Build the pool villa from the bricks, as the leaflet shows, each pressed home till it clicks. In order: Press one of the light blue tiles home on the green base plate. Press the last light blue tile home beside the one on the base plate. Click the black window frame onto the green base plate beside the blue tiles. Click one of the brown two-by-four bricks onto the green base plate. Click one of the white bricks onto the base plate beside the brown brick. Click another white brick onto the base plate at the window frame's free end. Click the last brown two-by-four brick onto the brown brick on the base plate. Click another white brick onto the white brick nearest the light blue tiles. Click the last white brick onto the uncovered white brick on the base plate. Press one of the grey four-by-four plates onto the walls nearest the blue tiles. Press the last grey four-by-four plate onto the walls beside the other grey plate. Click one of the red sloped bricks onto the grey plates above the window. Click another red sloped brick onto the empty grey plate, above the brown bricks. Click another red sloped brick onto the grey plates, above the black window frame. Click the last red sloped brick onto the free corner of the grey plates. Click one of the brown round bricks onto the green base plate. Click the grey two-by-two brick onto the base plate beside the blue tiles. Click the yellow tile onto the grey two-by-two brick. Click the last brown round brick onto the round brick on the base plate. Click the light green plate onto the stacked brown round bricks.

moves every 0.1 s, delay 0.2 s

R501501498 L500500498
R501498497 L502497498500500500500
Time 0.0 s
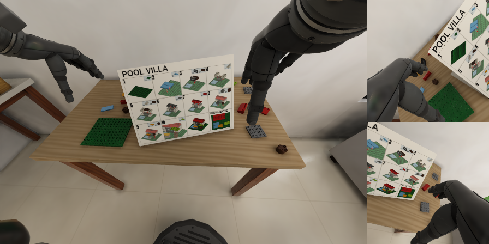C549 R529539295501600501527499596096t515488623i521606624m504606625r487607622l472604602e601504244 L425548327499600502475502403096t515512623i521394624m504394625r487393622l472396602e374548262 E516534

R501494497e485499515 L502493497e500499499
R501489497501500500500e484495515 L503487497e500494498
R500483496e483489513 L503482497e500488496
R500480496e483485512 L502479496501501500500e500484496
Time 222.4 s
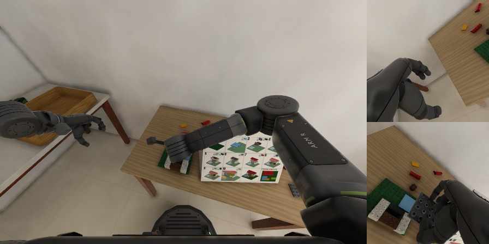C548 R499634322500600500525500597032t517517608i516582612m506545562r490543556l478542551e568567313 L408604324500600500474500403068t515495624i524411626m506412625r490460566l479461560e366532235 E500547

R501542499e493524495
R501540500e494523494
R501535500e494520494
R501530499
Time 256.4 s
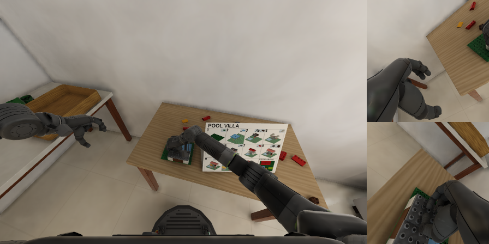C547 R485669341500600501402500522004t518531607i518557608m507544574r490540566l478539560e566617285 L408606324500600500474500403068t515495624i524411626m506412625r490460566l479461560e366532236 E500547

R501502499t500504500
R501505499t500504500
R501507500t500504500
R501508500500500499500t500504500
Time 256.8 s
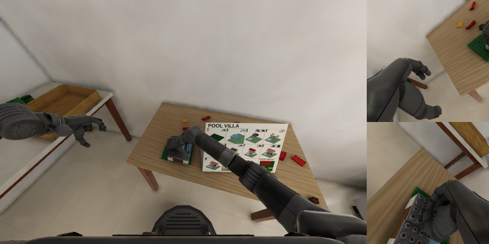C547 R486670341500600501402500522000t518536607i519551608m507544574r490540566l478539560e566617285 L408606324500600500474500403068t515495624i524411626m506412625r490460566l479461560e366532236 E500547

R503511499t500504500
R503515499499501498500t500504500
R504518499
R504520499499500498500
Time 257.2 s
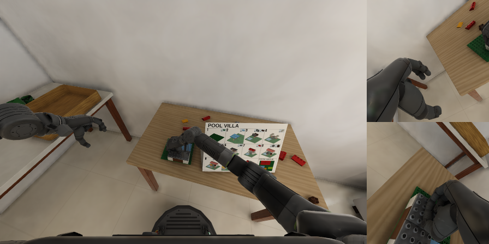C547 R485671342500600501402499522000t518539606i520550606m507544574r490540566l478539560e565617286 L408606324500600500474500403068t515495624i524411626m506412625r490460566l479461560e365533236 E500547

R504521499
R504521499499500497500
R505520499499500496500t499502501
R504518499t499499500i499502502
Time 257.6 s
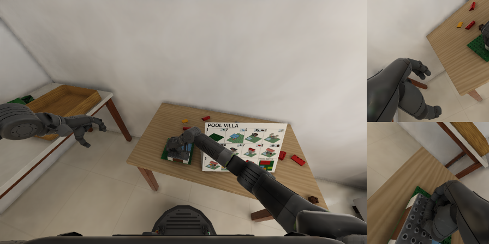C547 R485672342500600501403500522000t518539605i520550605m507544574r490540566l478539560e564617287 L408606324500600500474500403068t515495624i524411626m506412625r490460566l479461560e365533237 E500547

R504511499499500498500t501508496i501494498m500500498r500500498l501500498
R504501499500500501500t501516491i502488493m500500497r500500497
R504489499t502521488i503485490m500500497l501500497
R503478499i504484489m500500497r500500497
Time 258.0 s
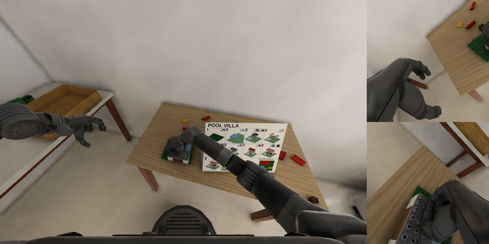C547 R485672342501600500402501522000t518538604i520550604m507544573r490540565l479539559e564617287 L408606324500600500474500403068t515495624i524411626m506412625r490460566l479461560e365533237 E500547

R501470499t503520486i504482487m500500497r500500497l501500498
R500473499500500501500t503520486m500500497r500500497l501500498
R500484500t503521486m500500497r500500497l500500498
Rt503522485i504482486m500500497l500500498
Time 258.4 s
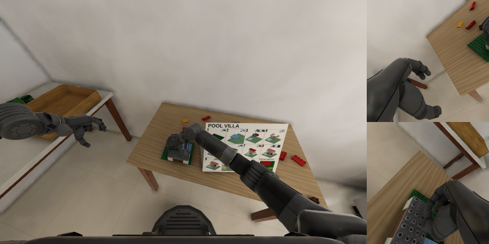C547 R486663341500600501403500522000t518540605i520550606m507544570r490540562l479539556e567616286 L408606324500600500474500403068t515495624i524411626m506412625r490460566l479461560e366532235 E500547

Rt503521485m500500497r500501497l500500498
R501501501t502516488i503486489m500500497l500501498
R502507504t501511492i502490493m500500497r500501497l500501498
R502513507t500507495i501495496m500500497r500501497l500501498
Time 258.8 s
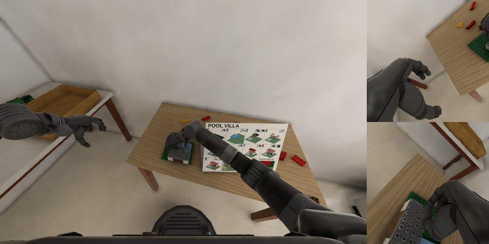C547 R486661341500600501402500522000t518541606i520550607m507544566r490541559l479539553e568615287 L408606324500600500474500403068t515495624i524411626m506412625r490460566l479461560e366532236 E500547

R503516509t500502498i501499499m500500497l500501498
R502515508500500500500t500499499i501501500m500501498r500501498
R502514505t500499499i500501500m500501501r500501501l500501501
R501512501m500500504r500500503l501500502
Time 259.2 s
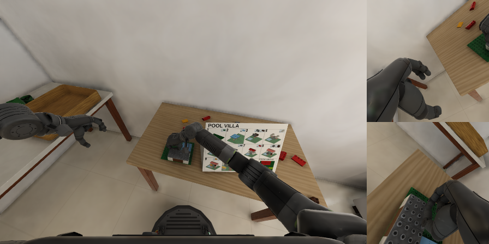C547 R486666344500600500402500522000t517540606i520551607m507544562r490542556l478541551e566616287 L408606324500600500474500403068t515495624i524411626m506412625r490460566l479461560e366532236 E500547

R501511499t500502499i500499499m500499505r500500504l501499503
R502509499500500499500t502510494i502491494l501499503
R502509499t503518488i504485488l500500501
R504512499t503520486i504483488m500501498r500501499l500501499
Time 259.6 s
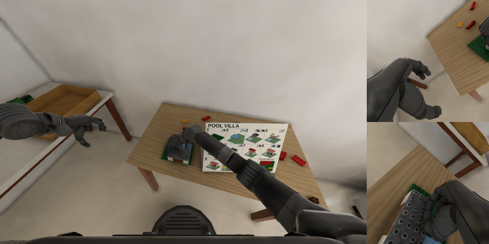C547 R486671345500600500403500522000t517539605i520551606m507544566r490542559l479541553e564616287 L408606324500600500474500403068t515495624i524411626m506412625r490460566l479461560e366532236 E500547

R504515499499500498500t503520487r499501497
R505518499m500500497l500501498
R505519499499500497500t503521487i504482488m500500498
R505521498r500500499l500500499
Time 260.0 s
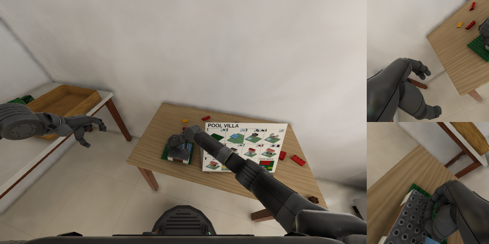C547 R486672346500600500402500522000t518540604i520551605m507545565r490543558l478541553e563616288 L408606324500600500474500403068t515495624i524411626m506412625r490460566l479461560e365533237 E500547

R505521498499500495500
R505519498t503520488i504483489m500501499r500501499l500500499
R504511498499500498500t502516492i503486493m500501497r500501498l500501498
R504501497499500500500t501512495i502490496r500501498
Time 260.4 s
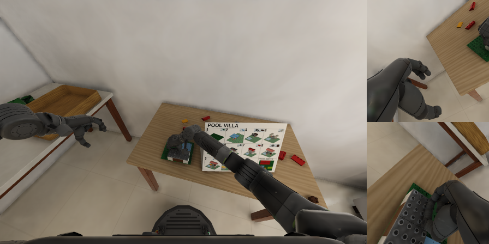C547 R485672347501600501402501522000t518540603i520551604m507545563r490543556l478542551e562616289 L408606324500600500474500403068t515495624i524411626m506412625r490460566l479461560e365533237 E500547

R502490494500500501500t501507497i501494498m500501497r500501498l500501498
R501479491t500502499i500498500m500501498r500501498l500501498
R499470490t500500499i500501500m500500501r500501500l500500501
R499472491m500498504r500499503l501498503
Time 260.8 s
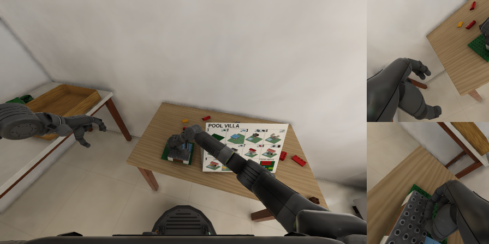C548 R486669343500600500402500522000t518540605i519550606m507546560r490544554l477543549e565616286 L408606324500600500474500403068t515495624i524411626m506412625r490460566l479461560e366532235 E500547

R500484495m500498506r500498504l501498504
R500494498t500501500m500499506r500498504l501498504
Rt501502500i501498500r500499503l501499503
Rt502510494i503491494m500500503r500499502
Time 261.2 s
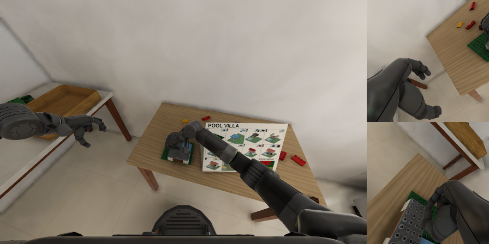C547 R486661341500600501402500522000t517539605i519552607m507544564r490542557l478541552e568615287 L408606324500600500474500403068t515495624i524411626m506412625r490460566l479461560e366532236 E500547

R501496500t502512493i502490493 L504501498t500504500i500496500m500496500
R501487500t500500499i500502499m499500502r500500502l500500502 L512509495t500506500i500495500m500494500
R501475500t498483503i498521503m499498504r500498503 L522520491
R502463500t496474503i496530503m500499504r500498504 L532530487
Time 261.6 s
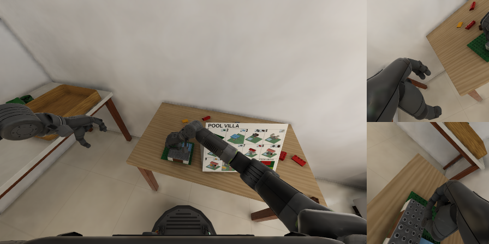C547 R486660341500600500402500522000t518540605i519551606m507544568r490541560l479540554e568615287 L409606323500600500474500403072t515496624i524409626m506410625r490460566l479461560e366533236 E500547

R505455499500501500500t498475503i497526503m500499504r500498503l500500502 L537536485
R512453498500504500500m500501503r500500502 L539538483
R521455496500506500500r500500502l500500502 L540538483
R534463494499509500500r500501501 L541537484
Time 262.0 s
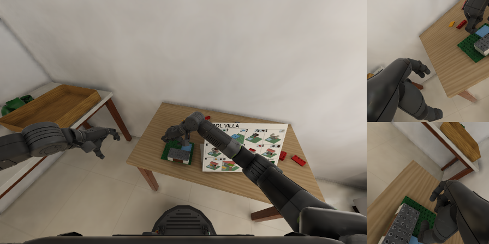C547 R487644341500600501403500523030t515516608i516579609m506543572r490539564l478540557e570612290 L422620318500600500474500403079t515500624i524406626m506406625r490460566l479461560e363551238 E500547

R544471493499512500500i499499500m500500501r500501501 L541537484
R552479491499515500500t500501500r500501501l501499502 L541538484
R555483490500516500500i500499500l501499501 L538537484
R556486490500516500500 L531532487
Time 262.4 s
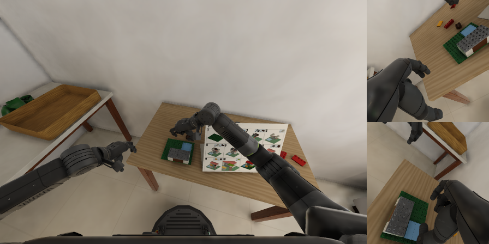C547 R501630338500600500407500537034t515513608i515581609m506544574r490540565l478540558e581609289 L438636311500600500474500403079t515501624i524406626m506406625r490460566l479461560e369587238 E500547

R554486491499516500500i500499500 L521526491
R555486491499516500500 L512521494
R554486491499516500500 L506514497
R555486491499516500500 L502507499
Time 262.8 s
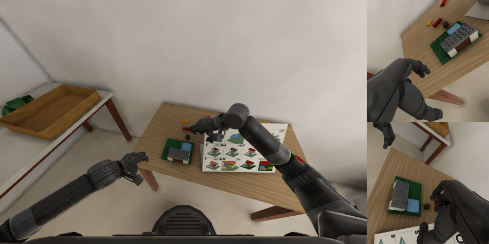C547 R524623334499600500419499558033t515514608i515580610m506543574r490540566l479539559e598607279 L449649307500600500474500403079t515501624i524406626m506406625r490460566l479461560e379605236 E500547

R556486491500516500500
R556486491500516500500
R554486491499515499500
R554486491499515499500
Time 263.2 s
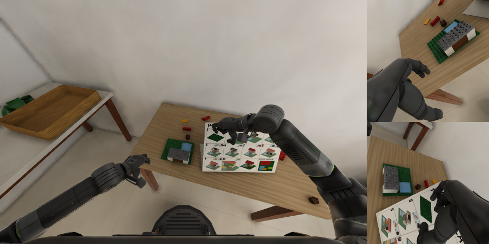C547 R547618331499600501435499576032t515514608i515580610m506543574r490540566l479539559e615601266 L450652306500600500474500403079t515501624i524406626m506406625r490460566l479461560e380607235 E500547

R555487491499516500500
R555487492500516500500
R553487492500516500500e523454459
R546487493500514499500e515462466
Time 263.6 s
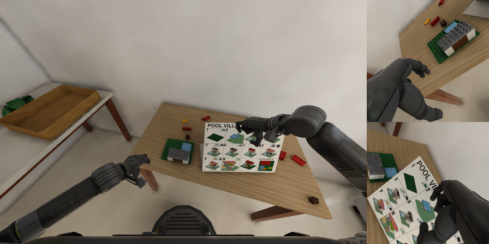C547 R570612327499600500454500589032t515514608i515580610m506543574r490540566l479539559e628588250 L450652306500600500474500403079t515501624i524406626m506406625r490460566l479461560e380607235 E500547

R537489494499511499500e506486475
R528492496499508500500e499506484
R520496498500506500500e497512489
R510497500e498506495
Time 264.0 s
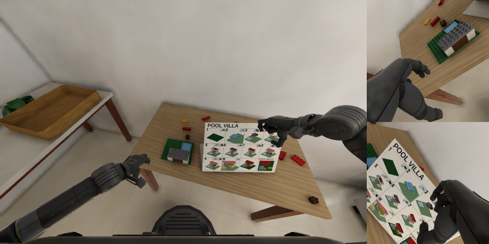C547 R588607324499600500471500596032t515514608i515580610m506543574r490540566l479539559e635574236 L450652306500600500474500403079t515501624i524406626m506406625r490460566l479461560e380607235 E500547

Re499502499
hold
hold
hold
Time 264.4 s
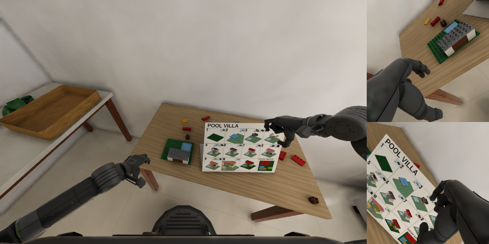C547 R592606323499600501474499597032t515514608i515580610m506543574r490540566l479539559e634578233 L450652306500600500474500403079t515501624i524406626m506406625r490460566l479461560e380607235 E500547

hold
R499500501
R498500501
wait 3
B503500495
B509500484
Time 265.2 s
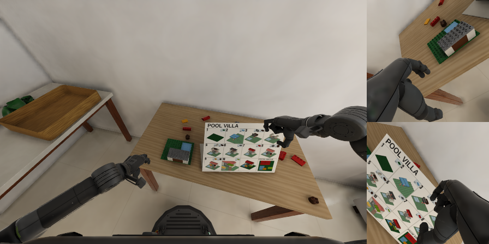C547 R592607323499600500474499597032t515514608i515580610m506543574r490540566l479539559e634578233 L450652306500600500474500403079t515501624i524406626m506406625r490460566l479461560e380607235 E500547

B516499469
B524498455
B531498443
B535498434
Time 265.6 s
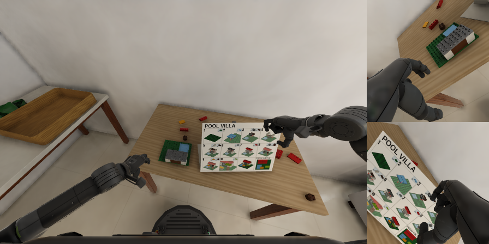C547 R592606324499600501474499597032t515514608i515580610m506543574r490540566l479539559e634577235 L450652307500600500474500403079t515501624i524406626m506406625r490460566l479461560e380607237 E500547

B538497428
B539496426
B539496427
R501500501 B537497431
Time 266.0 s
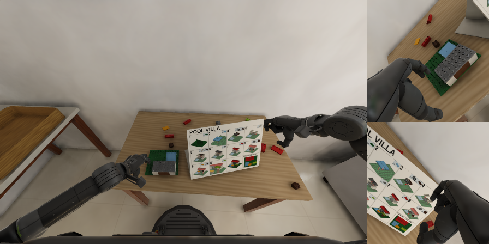C547 R592607323499600500474500597032t515514608i515580610m506543574r490540566l479539559e634577233 L450652307500600500474500403079t515501624i524406626m506406625r490460566l479461560e381607235 E500547

B533498438
B527498448
B520498461
B514499474
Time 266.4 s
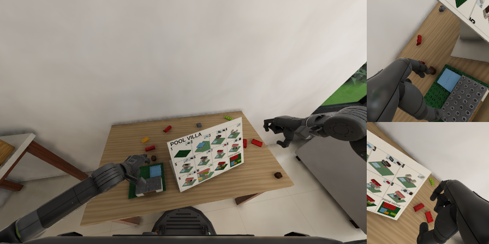C547 R592607323499600500474500597032t515514608i515580610m506543574r490540566l479539559e634578232 L450652306500600500474500403079t515501624i524406626m506406625r490460566l479461560e380607234 E500547

hold
hold
hold
hold
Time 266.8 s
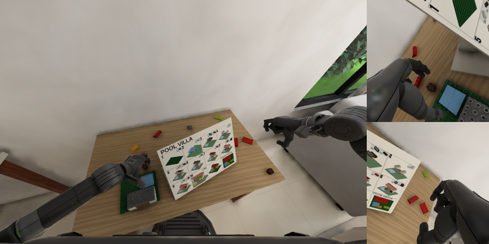C548 R592607323499600500474500597032t515514608i515580610m506543574r490540566l479539559e634578232 L450652306500600500474500403079t515501624i524406626m506406625r490460566l479461560e380607234 E500547

hold
hold
L498494506500503500500
L495489510500507500500
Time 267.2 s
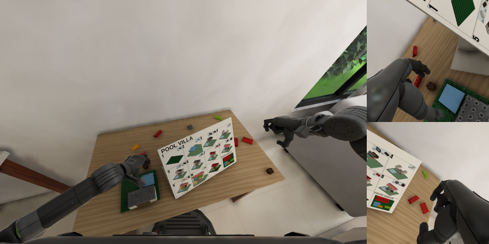C547 R592607324499600501474499597032t515514608i515580610m506543574r490540566l479539559e634578234 L450652306500600500474500403079t515501624i524406626m506406625r490460566l479461560e380607235 E500547

L491495518500512500500
L488506524499517500500
L486513527499519500500
L485514529500519499500
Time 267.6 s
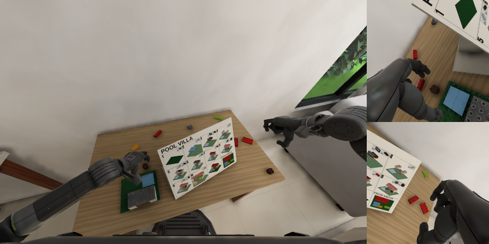C547 R592607323499600500474499597032t515514608i515580610m506543574r490540566l479539559e634577233 L448650310499600500465500406079t515501624i524406626m506406625r490460566l479461560e377603239 E500547

L486514528500519499500
L486514528500519499500
L486514528501520500500
L486514528501520500500
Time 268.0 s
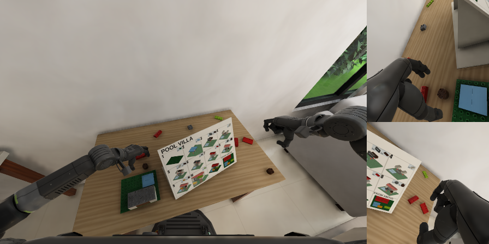C547 R592607323499600500474499597032t515514608i515580610m506543574r490540566l479539559e634577233 L442655321500600499441499420079t515501624i524406626m506406625r490460566l479461560e375597246 E500547

L486515527500520500500
L487515527500519500500
L489516524500517500500
L491515519501514500500
